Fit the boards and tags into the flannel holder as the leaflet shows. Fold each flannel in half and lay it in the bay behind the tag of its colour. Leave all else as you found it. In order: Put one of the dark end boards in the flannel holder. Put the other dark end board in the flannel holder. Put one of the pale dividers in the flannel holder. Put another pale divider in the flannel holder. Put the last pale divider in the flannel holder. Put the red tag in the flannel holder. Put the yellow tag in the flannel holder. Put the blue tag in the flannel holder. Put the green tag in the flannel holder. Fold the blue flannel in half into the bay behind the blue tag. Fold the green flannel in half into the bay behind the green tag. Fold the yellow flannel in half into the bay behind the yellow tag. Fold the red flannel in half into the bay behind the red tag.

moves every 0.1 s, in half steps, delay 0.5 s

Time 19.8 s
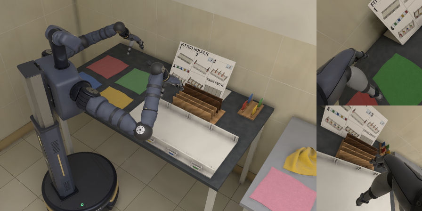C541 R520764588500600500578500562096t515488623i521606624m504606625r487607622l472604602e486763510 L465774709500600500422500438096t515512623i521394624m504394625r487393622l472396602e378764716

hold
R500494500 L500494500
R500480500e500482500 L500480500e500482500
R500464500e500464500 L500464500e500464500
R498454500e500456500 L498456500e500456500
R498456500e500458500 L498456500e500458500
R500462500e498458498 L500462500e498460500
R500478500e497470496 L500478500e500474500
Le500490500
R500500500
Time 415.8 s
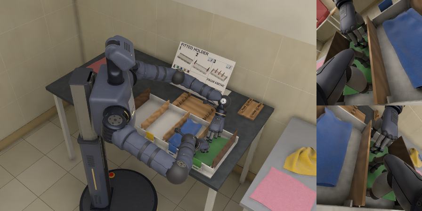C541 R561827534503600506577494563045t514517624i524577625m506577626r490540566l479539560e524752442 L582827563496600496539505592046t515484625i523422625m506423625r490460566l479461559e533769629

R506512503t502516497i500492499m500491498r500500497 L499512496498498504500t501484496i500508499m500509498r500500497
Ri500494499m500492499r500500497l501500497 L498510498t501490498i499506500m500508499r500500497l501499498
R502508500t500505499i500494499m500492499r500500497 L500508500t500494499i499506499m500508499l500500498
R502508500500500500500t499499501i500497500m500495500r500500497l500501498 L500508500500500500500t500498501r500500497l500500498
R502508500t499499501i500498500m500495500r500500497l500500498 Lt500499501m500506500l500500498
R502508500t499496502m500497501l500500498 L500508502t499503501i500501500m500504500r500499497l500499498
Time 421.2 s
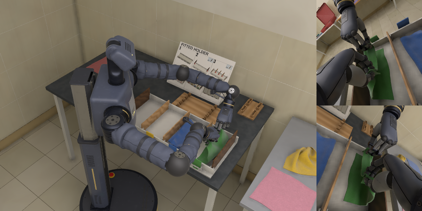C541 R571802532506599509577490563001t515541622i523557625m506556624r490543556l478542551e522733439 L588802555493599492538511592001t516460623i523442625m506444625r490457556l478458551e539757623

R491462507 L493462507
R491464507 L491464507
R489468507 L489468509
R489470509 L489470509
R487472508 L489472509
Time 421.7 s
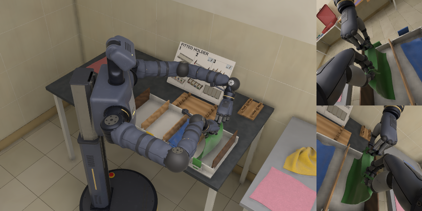C541 R568789533506599509577490563001t515541622i523557625m506556624r490543556l478542551e521725439 L586789557493599492538510592001t516460623i523442625m506444625r490457556l478458551e539751628

R487474508 L487474510
R487472510 L487474510
R487474510 L487474508
R489478509 L489476509
R491480507 L491480507
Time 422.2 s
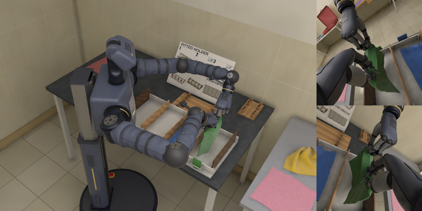C541 R566780536506599509577490563001t515541622i523557625m506556624r490543556l478542551e520720440 L583780559493599492538510592001t516460623i523442625m506444625r490457556l478458551e538748631

R491484505 L493486505
R494490503 L494490503
R498494502
L500498500
hold
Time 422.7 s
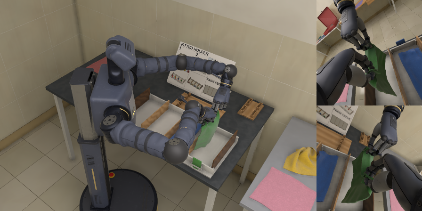C541 R562773538506599509577490563001t515541622i523557625m506556624r490543556l478542551e520716441 L580773561493599492538510592001t516460623i523442625m506444625r490457556l478458551e537746635

hold
hold
hold
hold
L498500500
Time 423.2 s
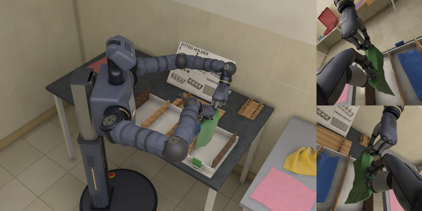C541 R561771539506599509577490563001t515541622i523557625m506556624r490543556l478542551e520715441 L579771562493599492538511592001t516460623i523442625m506444625r490457556l478458551e537745635

hold
hold
hold
hold
hold
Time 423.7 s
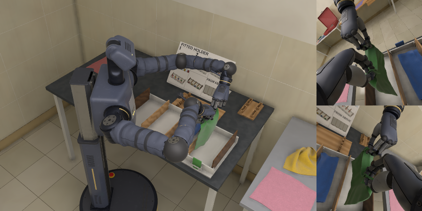C541 R561771539506599509577490563001t515541622i523557625m506556624r490543556l478542551e520715441 L579771562493599492538511592001t516460623i523442625m506444625r490457556l478458551e537745635

hold
hold
hold
hold
hold
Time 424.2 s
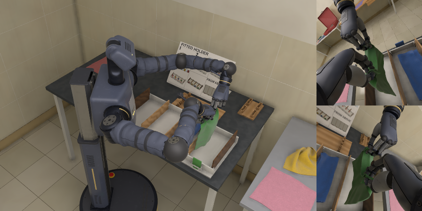C541 R561771539506599509577490563001t515541622i523557625m506556624r490543556l478542551e520715441 L579771562493599492538511592001t516460623i523442625m506444625r490457556l478458551e537745635

hold
hold
hold
hold
hold
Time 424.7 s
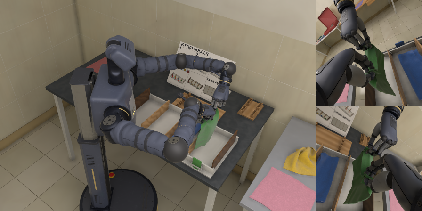C541 R561771539506599509577490563001t515541622i523557625m506556624r490543556l478542551e520715441 L579771562493599492538511592001t516460623i523442625m506444625r490457556l478458551e537745635

hold
R498506502 L500504500e500496502
R498510504 L498508502e497500506
R495514505 L497512506e497506506
R495518505 L497514506e497506506
R495520505 L495516505e495506509
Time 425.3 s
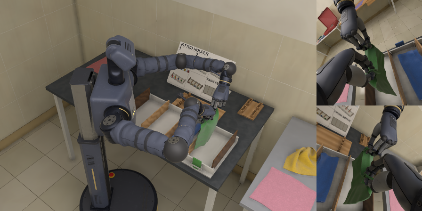C541 R562771539506599509577490563001t515541622i523557625m506556624r490543556l478542551e520715441 L579771562493599492538511592001t516460623i523442625m506444625r490457556l478458551e537745635

R493520505e505504507 L495516505
R493518505 L497516506
R495516505 L496516503
R495516505 L496514503
R496516503 L496514503
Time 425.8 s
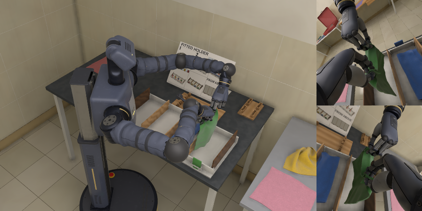C541 R561774540506599509577490563001t515541622i523557625m506556624r490543556l478542551e521717442 L578773563493599492538511592001t516460623i523442625m506444625r490457556l478458551e536746636

R496516503 L496516503
R496516503 L498516504
R496516503 L498514504
R498516502 L498514502
R500516500 L502516498
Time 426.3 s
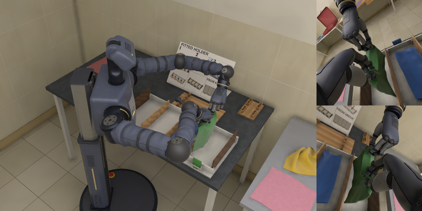C541 R559779541506599509577490564001t515541622i523557625m506556624r490543556l478542551e522718443 L577778564493599492538511592001t516460623i523442625m506444625r490457556l478458551e535748638

R504516497 L504518497
R507518493 L507516495
R509516493 L509514493
R511514493 L509514493
R511514491 L509514493
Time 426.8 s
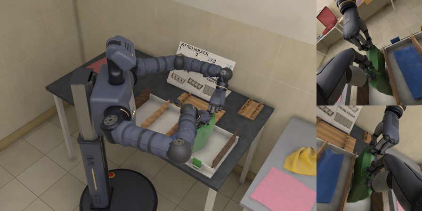C541 R558784542506599509577490563001t515541622i523557625m506556624r490543556l478542551e524722444 L576783565493599491538511592001t516460623i523442625m506444625r490457556l478458551e534751639

R511514491 L511514491
R511514489 L513516490
R514516488 L515518490
R516518488 L516518488
R516518488 L516516488
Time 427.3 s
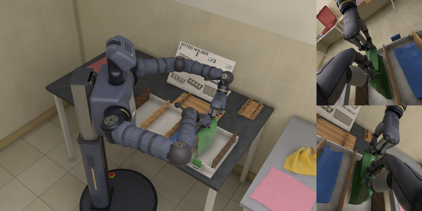C541 R561788540506599509577490563001t515541622i523557625m506556624r490543556l478542551e524725443 L579787563493599492538511592001t516460623i523442625m506444625r490457556l478458551e535753637

R518518488 L516516488
R518516488 L516518488
R516516486 L516518486
R516518486 L516518488
R516518486 L516518488
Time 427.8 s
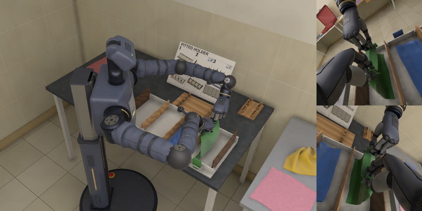C541 R565793537506599509577490563001t515541622i523557625m506556624r490543556l478542551e523728441 L583792560493599492538511592001t516460623i523442625m506444625r490457556l478458551e537754631

R518518488e499502496 L518518488
R518518488e500500500 L516518488
R516516488 L516518488
R516516488 L516516488
R513514490 L513514490
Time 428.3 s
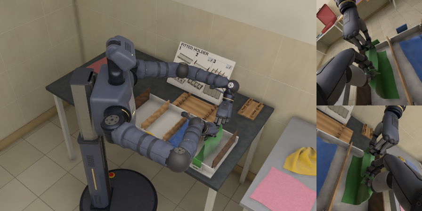C541 R569798534506599509577490563001t515541622i523557625m506556624r490543556l478542551e523730440 L587797557493599492538511592001t516460623i523442625m506444625r490457556l478458551e539756624

R511512491 L511512491
R509508493 L509510493
R507506495 L506508497
hold
R500502500 L500500498
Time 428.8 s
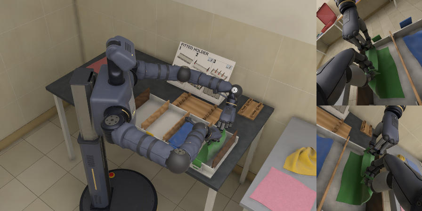C541 R574803530506599509577490563001t515541622i523557625m506556624r490543556l478542551e523732440 L592802553493599492538511592001t516460623i523442625m506444625r490457556l478458551e541757617

hold
hold
R498504500 L500504502502500498500
R498508500500500502500 L502510502e500494500
R498512498498500504500 L502514502504500499500
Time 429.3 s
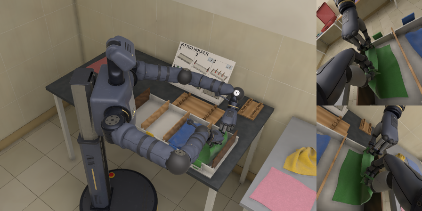C541 R576805529506599509577490563001t515541622i523557625m506556624r490543556l478542551e523732440 L593804552493599492538511592001t516460623i523442625m506444625r490457556l478458551e541757614

R498514498496500503500 L500514502504500499500
R498516500496500503500 L498518504504500499500
R498516500497500506500 L498518504506500499500
R496514500497500506500 L497516506506500497500
R492514501496500503500 L497516506506500497500
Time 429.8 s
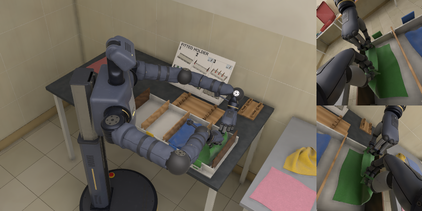C541 R576806529505599509577491563001t515541622i523557625m506556624r490543556l478542551e523733440 L594805552494600493538509592001t516460623i523442625m506444625r490457556l478458551e541756613

R490514503496500503500 L495514509506500499500
R489514505495500505500 L493514509504500499500
R489514505495500505500 L493514509504500497500
R489514505495500505500 L493512509506500497500
R487512504495500505500 L493510511506500497500
